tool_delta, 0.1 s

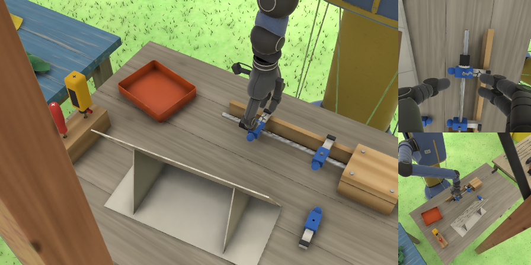R 128 931 845, 0 100 1, 53 -1 85, 56, tips 0 -40 164, 15 39 166, -15 39 166. Camera 1043, -3 76 65, 100 4 0

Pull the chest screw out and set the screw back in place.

R500500505500500500501t500499501i500500500m500500500
